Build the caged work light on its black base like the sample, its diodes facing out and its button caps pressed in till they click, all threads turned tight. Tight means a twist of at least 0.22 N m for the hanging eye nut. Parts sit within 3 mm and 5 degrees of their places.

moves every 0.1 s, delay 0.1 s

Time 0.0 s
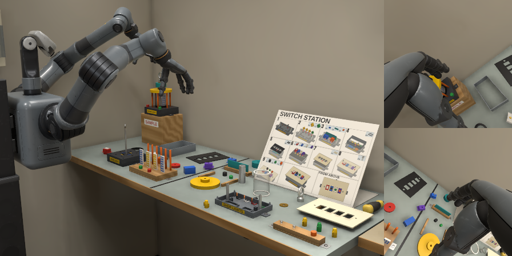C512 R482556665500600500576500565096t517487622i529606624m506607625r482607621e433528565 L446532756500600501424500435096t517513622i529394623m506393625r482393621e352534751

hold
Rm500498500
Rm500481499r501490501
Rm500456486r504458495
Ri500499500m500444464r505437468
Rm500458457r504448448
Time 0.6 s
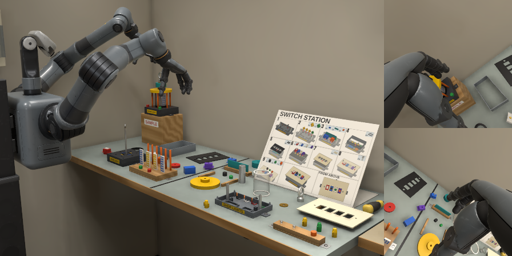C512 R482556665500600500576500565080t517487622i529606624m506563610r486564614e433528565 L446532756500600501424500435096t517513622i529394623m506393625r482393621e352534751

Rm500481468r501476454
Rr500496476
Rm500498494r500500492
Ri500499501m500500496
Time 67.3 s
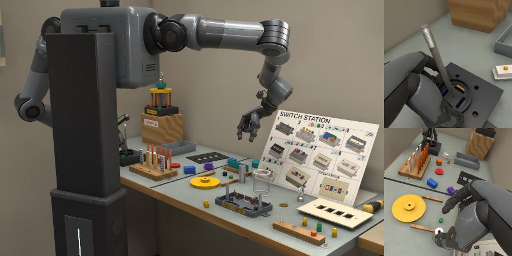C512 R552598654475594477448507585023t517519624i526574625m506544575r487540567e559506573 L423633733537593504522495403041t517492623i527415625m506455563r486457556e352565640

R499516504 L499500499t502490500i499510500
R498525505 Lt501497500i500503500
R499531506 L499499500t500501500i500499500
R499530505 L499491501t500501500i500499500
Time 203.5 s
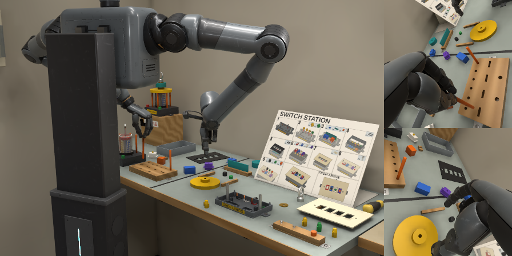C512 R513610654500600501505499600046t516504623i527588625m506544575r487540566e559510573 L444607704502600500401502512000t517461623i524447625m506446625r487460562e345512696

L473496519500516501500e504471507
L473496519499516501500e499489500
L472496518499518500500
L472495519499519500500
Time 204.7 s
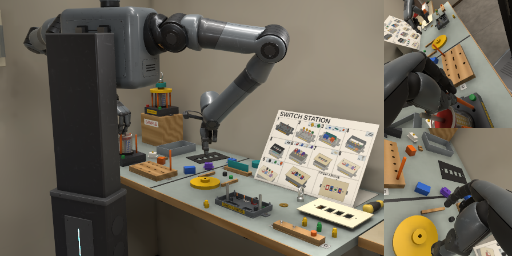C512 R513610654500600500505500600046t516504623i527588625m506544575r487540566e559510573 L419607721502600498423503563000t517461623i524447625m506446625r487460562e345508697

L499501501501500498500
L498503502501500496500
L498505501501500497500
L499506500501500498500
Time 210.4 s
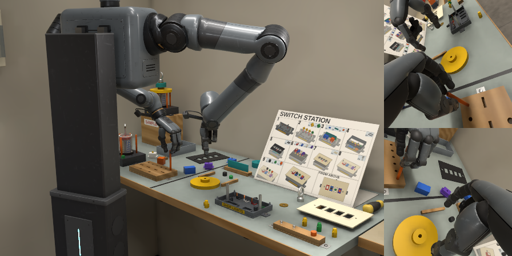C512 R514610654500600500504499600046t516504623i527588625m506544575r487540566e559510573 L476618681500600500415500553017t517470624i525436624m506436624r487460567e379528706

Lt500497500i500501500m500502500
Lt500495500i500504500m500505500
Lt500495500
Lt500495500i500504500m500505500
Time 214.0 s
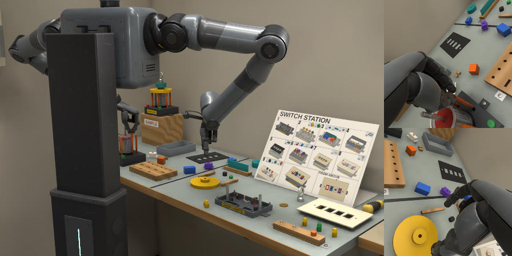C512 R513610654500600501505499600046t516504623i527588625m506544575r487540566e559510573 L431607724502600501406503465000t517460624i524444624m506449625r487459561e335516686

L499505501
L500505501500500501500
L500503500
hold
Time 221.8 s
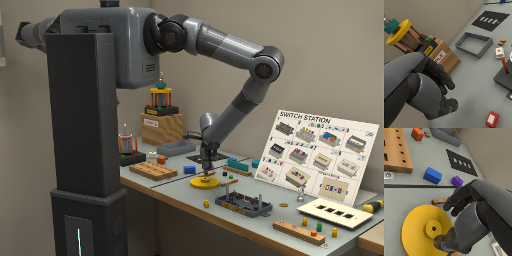C512 R513629654500600500505500600048t517515624i526579625m506579625r487540567e556525574 L398591770500600500408500461017t516470623i525436625m506437624r487460566e340503693

L499500501
hold
hold
hold
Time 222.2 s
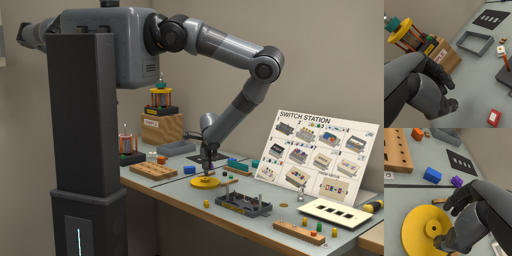C512 R513629654500600500505499600048t517515624i526579625m506579625r487540567e556525574 L398591771500600500408500460017t516470623i525436625m506437624r487460566e340503693

R499507499
R497514498e498508503
R497516498
R499515498500499500500
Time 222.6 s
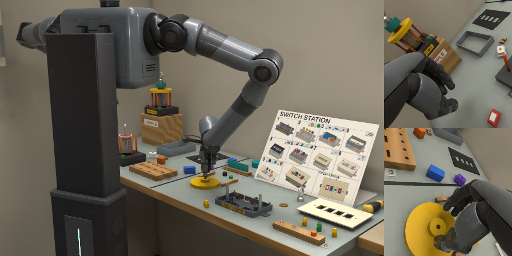C512 R513633653500600501504499600048t517515624i526579625m506579625r487540567e555528575 L398591771500600500408500460017t516470623i525436625m506437624r487460566e340503693

R499513499
R499510500
R500506500
hold
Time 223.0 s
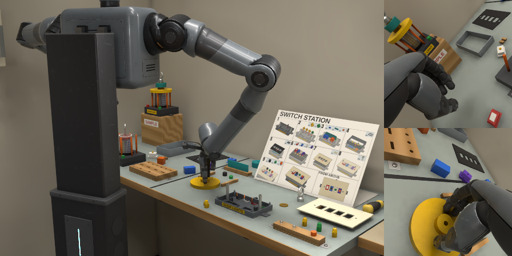C512 R512638653500600500504500600048t517515624i526579625m506579625r487540567e553531575 L398591771500600500408500460017t516470623i525436625m506437624r487460566e340503693

hold
Rt500503500i500497500m500497500
Rt500505500i500495500m500495500
Rm500495500
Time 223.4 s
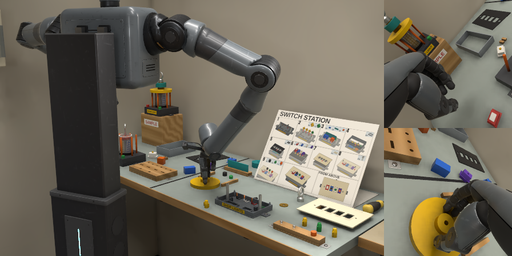C512 R512638653500600500504500600044t517516624i526577625m506576625r487540567e553531576 L398591771500600500408500460017t516470623i525436625m506437624r487460566e340503693

Rt500505500i500495500m500495500
Rt500504500i500495500m500495500
R500500500t500504500i500495500m500495500
Rt500505500i500495500m500495500
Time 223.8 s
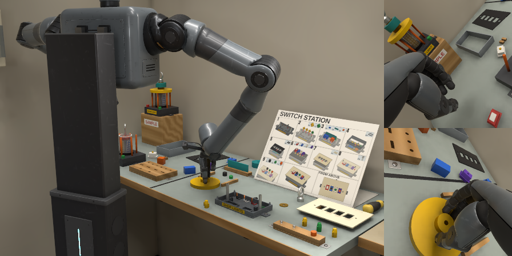C512 R512638653500600500504500600033t517521624i526571625m506570625r487540567e553531576 L398591771500600500408500460017t516470623i525436625m506437624r487460566e340503693

Rt500505500i500499500m500495500
Rt500502500i500501500m500498500
Rt501507498i500496499m500497498r500500499
Rt501514496i499492498m500494497r500500497
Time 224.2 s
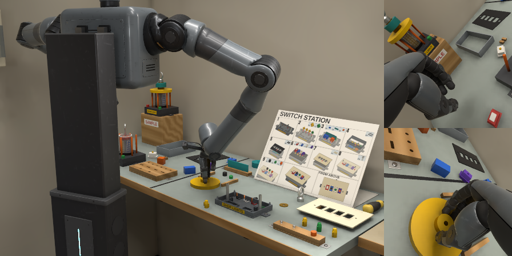C512 R512638653500600500504500600030t517523624i526570625m506568625r487540567e553531576 L398591771500600500408500460017t516470623i525436625m506437624r487460566e340503693

Rt501511498i500494499m500495498
R500498500t501512498i500494499m500494499r500500497
R500490500t501513497m500494498r500500497
R500480501t501514497i499492499m500492498r500500497
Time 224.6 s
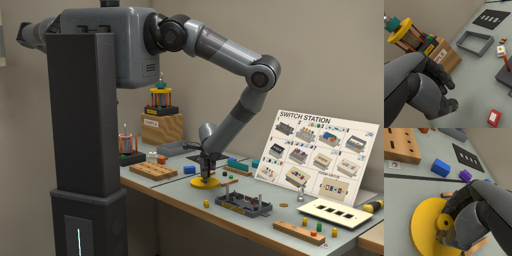C512 R512636653500600500504500600028t517524623i526569625m506568625r487540563e554530575 L398591771500600500408500460017t516470623i525436625m506437624r487460566e340503693

R498471502t501515496i499492498r500500497
R495467506t501516496i499491498m500491497r500500497
R487471515499499500500t501518496i499490498m500490497
R479478526500498500500t501520495i499490497m500490496r500501498e504502523
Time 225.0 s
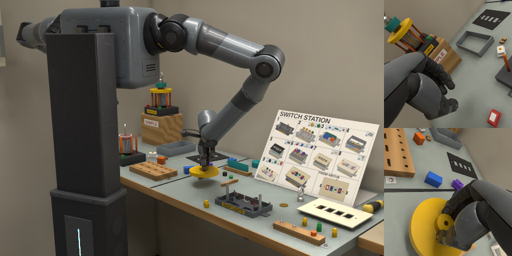C512 R510623656500600500503500600027t517524623i525568625m506567625r487540559e557523576 L398591771500600500408500460017t516470623i525436625m506437624r487460566e340503693

R473483534500497500500r500501498
R469483538500497500500
R468483538500497500500
R468483538500497500500t502520495r500501499e495514539
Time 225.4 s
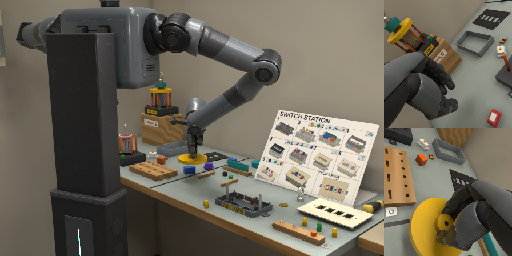C512 R497616672500600500499500600027t516524624i525568624m506567624r487541557e556529591 L398591771500600500408500460017t516470623i525436625m506437624r487460566e340503693

R469483537500497500500e493511542
R469483538500497500500e490510542
R468484538500497500500e487510542 L500500500
R469484538501497500500e485508541
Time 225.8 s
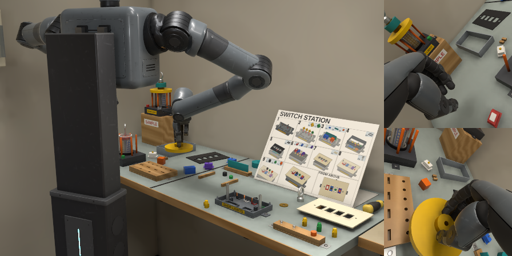C512 R482609688500600499494501600027t516524624i525568624m506567624r486542557e552534610 L398591771500600500408500460017t516470623i525436625m506437624r487460566e340503693

R469484538501497500500e483505541
R468484538500497500500
R468484538500497500500
R468484538501497500500
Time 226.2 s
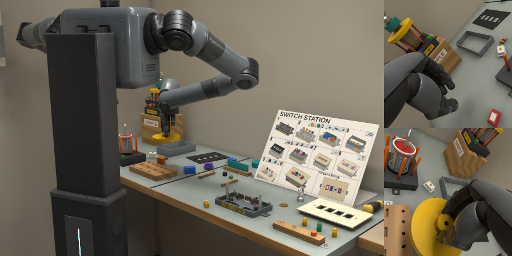C512 R468602705500600499489501599027t516524624i525568624m506567624r486542557e543536628 L398591771500600500408500460017t516470623i525436625m506437624r487460566e340503693

R469484538501496500500e474496538
R469485538500496500500e473493537
R468486539500497500500e470493534
R468485538501497500500e467493531
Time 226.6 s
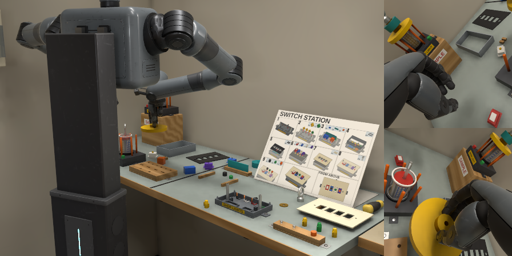C512 R454596722500600499484501599027t516524624i525567624m506567624r486542557e530534644 L398591771500600500408500460017t516470623i525436625m506437624r487460566e340503693

R469485538501497500500e466491529
R470486536501497501500e466491526
R474488531501498501500e468492521
R479490526501498500500t503520495i499491498r500501500e472492516
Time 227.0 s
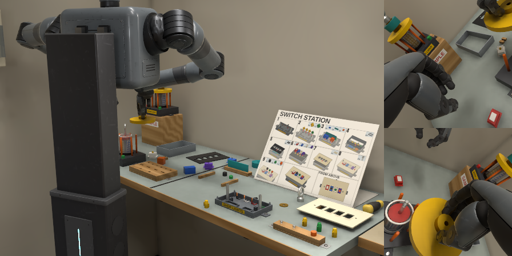C512 R440590738500600499480501598027t516524624i525568624m506567624r486542557e515530655 L398591771500600500408500460017t516470623i525436625m506437624r487460566e340503693

R486493518
R491495511
R496497505
hold
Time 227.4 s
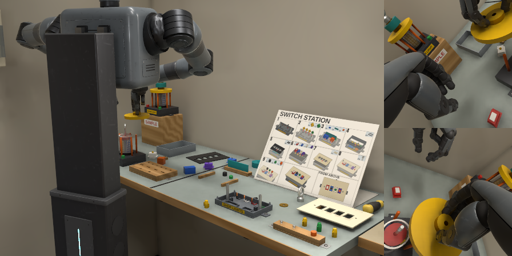C512 R436588744500600500478500598027t517524624i525568625m506567624r486543556e508528659 L398591771500600500408500460017t516470623i525436625m506437624r487460566e340503693

hold
hold
R492501493
R484503486500499501500
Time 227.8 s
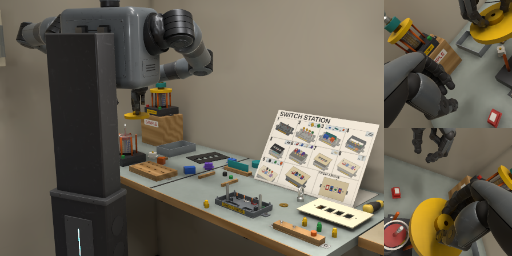C512 R435588742500600500479500598027t517524624i525568625m506567624r486543556e508528658 L398591771500600500408500460017t516470623i525436625m506437624r487460566e340503693

R478505481
R476506479
R480506483
R487506489500500501500
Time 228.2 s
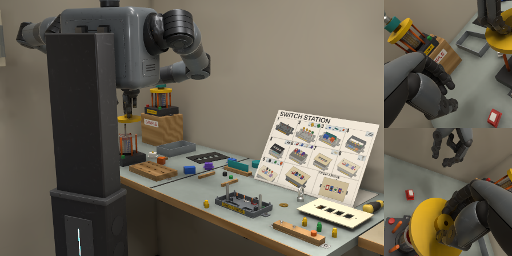C512 R425591734499600500478500597027t517524624i525568625m506567624r486543556e505532657 L398591771500600500408500460017t516470623i525436625m506437624r487460566e340503693

R495507494e499502499
R499507498e499500500
R501505500
R500504500
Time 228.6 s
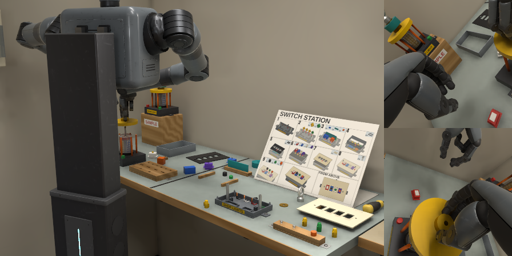C512 R424594733499600500478500597027t517524624i525568625m506567624r486543556e504533657 L398591771500600500408500460017t516470623i525436625m506437624r487460566e340503693

hold
hold
R500500500
hold
R500501499
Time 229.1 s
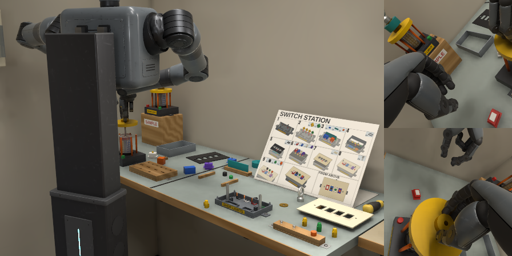C512 R424594733499600500478500597027t517524624i525568625m506567624r486543556e504533657 L398591771500600500408500460017t516470623i525436625m506437624r487460566e340503693

R500506499
R500511499
R501513500
R500513500
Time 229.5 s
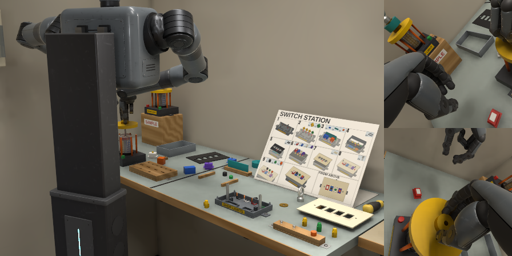C512 R424598733499600500478500597027t517524624i525568625m506567624r486543556e503535656 L398591771500600500408500460017t516470623i525436625m506437624r487460566e340503693

R500511500
R500508499
hold
hold
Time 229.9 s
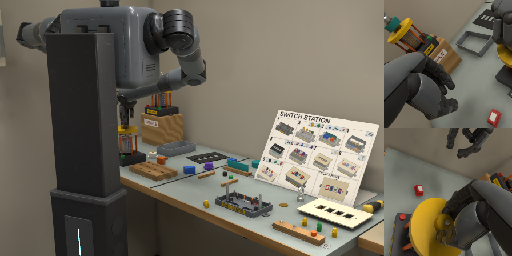C512 R424602733499600500478500598027t517524624i525568625m506567624r486543556e502537655 L398591771500600500408500460017t516470623i525436625m506437624r487460566e340503693

hold
R500507500
R500514499
R500514499
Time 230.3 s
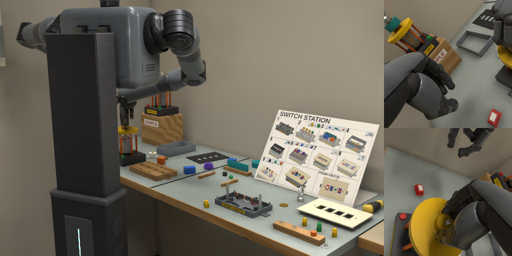C512 R424605733499600500478500597027t517524624i525568625m506567624r486543556e501538655 L398591771500600500408500460017t516470623i525436625m506437624r487460566e340503693

R500511500
hold
R500501499t501519495
hold
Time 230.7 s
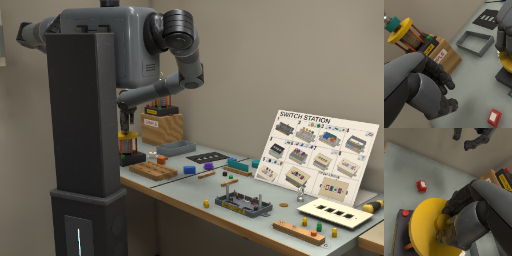C512 R424609733499600500478500597027t517524624i525568625m506567624r486543556e499539654 L398591771500600500408500460017t516470623i525436625m506437624r487460566e340503693

hold
Rt501515496i500492498m500492497
Rt500505499i500497499m500497499
Rt500499500i500501500m500501500
Rt500499500i500501500m500501500
Rt500498500i500502500m500502500
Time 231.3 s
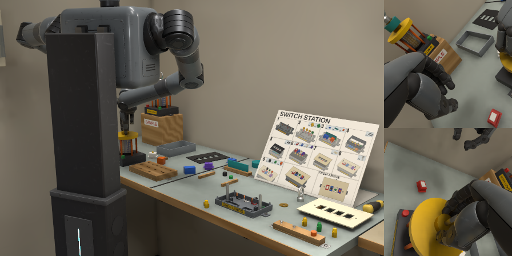C512 R424609733498600500478500597031t517522624i526570625m506570625r486543556e499539654 L398591771500600500408500460017t516470623i525436625m506437624r487460566e340503693

Rt500498500i500502500m500502500
Rt500495500i501506500m500506500r500499502
Rt500494500i501507500m500507500r500499505
Rt500496500i500505500r500499505
Rr500499505
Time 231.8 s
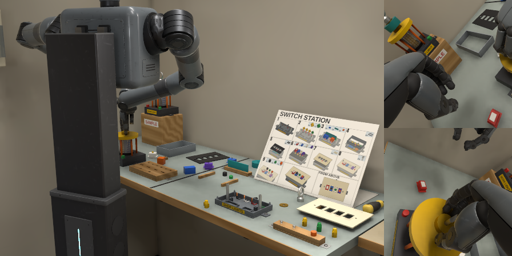C512 R424609733499600500478500597043t517517624i526577625m506576625r487542561e499539654 L398591771500600500408500460017t516470623i525436625m506437624r487460566e340503693

Rr500499505
Rr500499504
R500498500r500499503
R500492500e504494503
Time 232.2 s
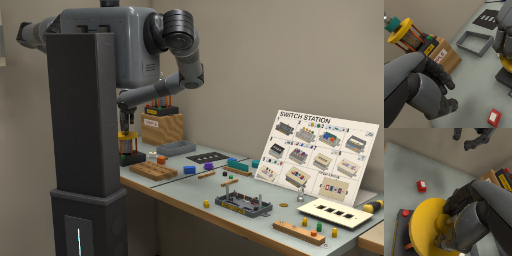C512 R424608733499600500478500598044t516516624i526577625m506577625r487541566e500539654 L398591771500600500408500460017t516470623i525436625m506437624r487460566e340503693

R502485500500501500500t500498500i500502500m500502500
R508484499500504500500t500492500i501508500m500508500
R517488497500507500500t500488500i501512500m500512500
R531496494500510500500
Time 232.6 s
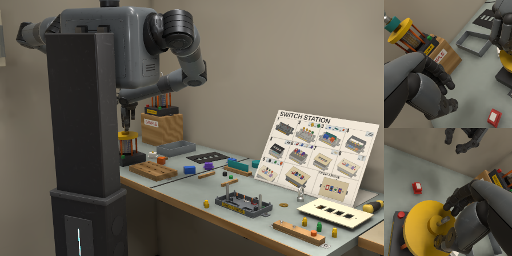C512 R427602733499600500483499599058t516510624i527584625m506584625r487540566e504537655 L398591771500600500408500460017t516470623i525436625m506437624r487460566e340503693

R544502492500513500500m500505500
R550506492500514500500i500501500e532504485
R551508492500514500500e530503484
R551509491500514499500e527504482
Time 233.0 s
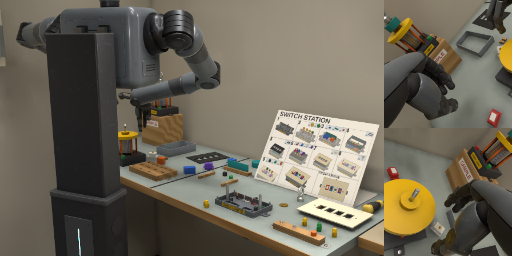C512 R448604729498600501504499600068t516504624i527589625m506589625r487540566e518539648 L398591771500600500408500460017t516470623i525436625m506437624r487460566e340503693

R550509491499514499500e525504481
R550510492499514500500e523504481
R550510492500514500500e522503481
R550509492500514500500e520501481
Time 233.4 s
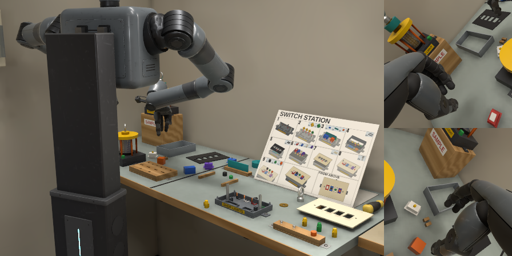C512 R470609726499600501526500597068t516504624i527589625m506589625r487540566e529541639 L398591771500600500408500460017t516470623i525436625m506437624r487460566e340503693

R550509492500514499500e518501481
R550509491500514499500e517500481
R550509491499514500500e516500482
R550509492499514500500e514499483
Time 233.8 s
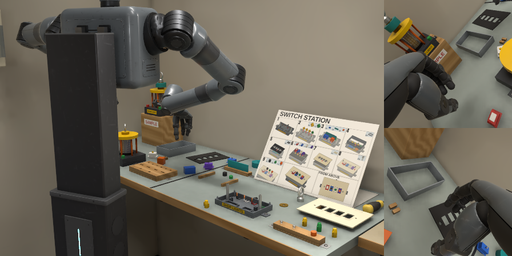C512 R493612722499600501546500589068t516504624i527589625m506589625r487540566e537541630 L398591771500600500408500460017t516470623i525436625m506437624r487460566e340503693

R551509492500515499500e513499484
R551509492500515499500e511498484
R550509492500514500500e510498486
R550509492500514500500e509498487
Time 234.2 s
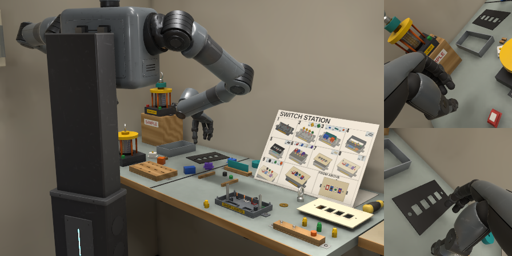C512 R515616719499600501564500576068t516504624i527589625m506589625r487540566e542540624 L398591771500600500408500460017t516470623i525436625m506437624r487460566e340503693

R550509491500514500500e507499488
R550509491500514499500e506498490
R551509492500514499500e505498493
R550509492500514500500e504499494
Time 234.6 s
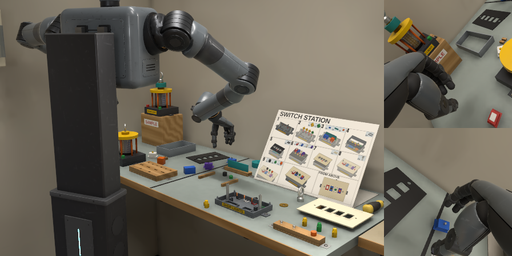C512 R538621716500600501579500561068t516504624i527589625m506589625r487540566e545540619 L398591771500600500408500460017t516470623i525436625m506437624r487460566e340503693

R550509492500514500500e502500496
R549509492499514500500e501500498
R547508492500513500500e500500501
R541507493500512499500
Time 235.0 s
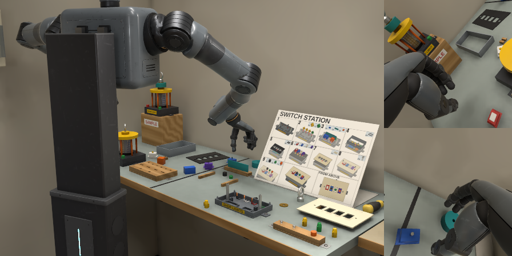C512 R560625712499600500590501543068t516504624i527589625m506589625r487540566e546539618 L398591771500600500408500460017t516470623i525436625m506437624r487460566e340503693

R534506494500510499500
R524504496500507499500
R515502498500504499500
R507501499
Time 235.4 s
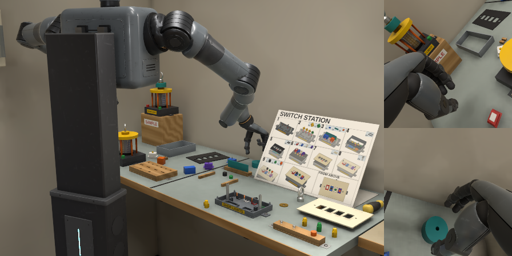C512 R571627710500600500595500532068t516504624i527589625m506589625r487540566e544540619 L398591771500600500408500460017t516470623i525436625m506437624r487460566e340503693

hold
R500499499500500500500
hold
R500501500
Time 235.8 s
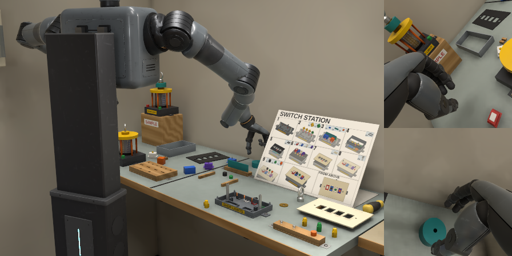C512 R572627710500600500595500532068t516504624i527589625m506589625r487540566e545540619 L398591771500600500408500460017t516470623i525436625m506437624r487460566e340503693

R500507499
R500513499
R499518498
R500518498
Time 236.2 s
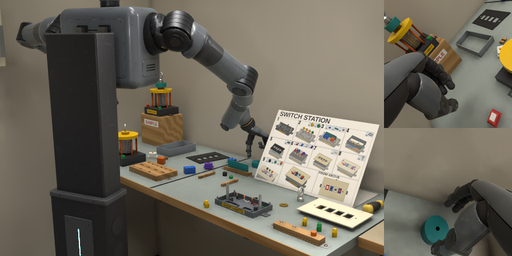C512 R572632710500600500595500532068t516504624i527589625m506589625r487540566e542542620 L398591771500600500408500460017t516470623i525436625m506437624r487460566e340503693

R499517498
R500514499
R500511500
R500508500
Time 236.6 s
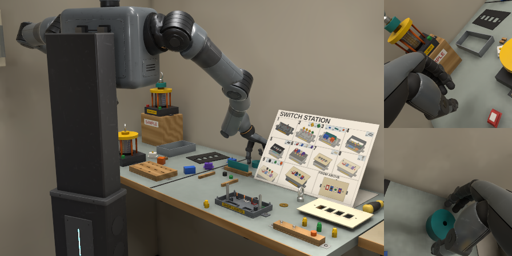C512 R572638709500600500595500532068t516504624i527589625m506589625r487540566e538545622 L398591771500600500408500460017t516470623i525436625m506437624r487460566e340503693

R500505499
R500502499
hold
Rt500503500i500498500m500497500
Rt500505500i500496500m500495500
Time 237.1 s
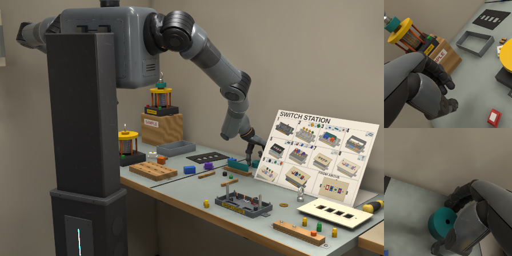C512 R572640709500600500595500532068t516504624i527588625m506589625r487540566e538546623 L398591771500600500408500460017t516470623i525436625m506437624r487460566e340503693

hold
Rt500504500i500496500m500495500
Rt500504500i500496500m500495500
Rt500504500i500496500m500495500
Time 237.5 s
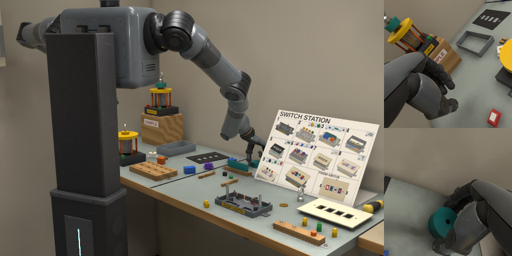C512 R572640709500600500595500532056t516510624i527583625m506582625r487540566e538546623 L398591771500600500408500460017t516470623i525436625m506437624r487460566e340503693

Rt500504500i500495500m500495500
Rt500504500i500495500m500495500
Rt500504500i500495500m500494500
Rt500502500i500499500m500499500
Rt501508499i500497499m500497498r500500499
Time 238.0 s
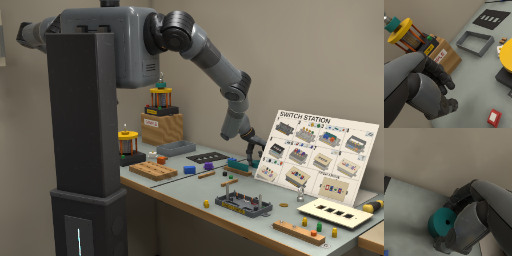C512 R572640709500600500595500532049t516512624i526579625m506577625r487540566e538546623 L398591771500600500408500460017t516470623i525436625m506437624r487460566e340503693

Rt501515498i500495499m500495498r500500497
R500498500t501516498i500493499m500493498
R500489500t501516498i499491499m500491498r500500497e509493497
R500479500t501516498r500500497e515488493
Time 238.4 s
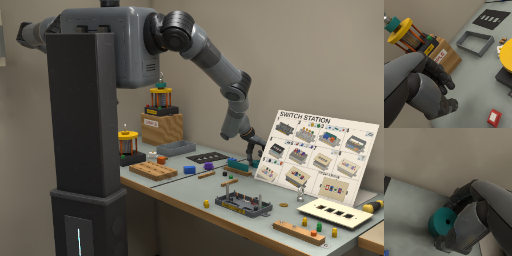C512 R571638709500600500595500532047t517514623i526578624m506577624r487540563e539545622 L398591771500600500408500460017t516470623i525436625m506437624r487460566e340503693

R497471501e516486490
R492467502500498500500r500500497e516486490
R479472504500494500500e512489491
R466480507500491500500r500501497e506494495
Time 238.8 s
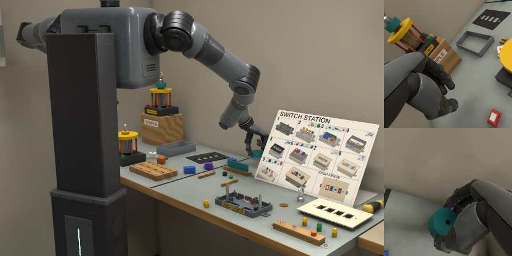C512 R567625710500600500593500536047t516514623i526578624m506577624r487540560e546539618 L398591771500600500408500460017t516470623i525436625m506437624r487460566e340503693

R456485509500489501500e503497499
R452486510500488501500e501498502
R450486510500488500500r500501498e499499505
R449486510499487500500
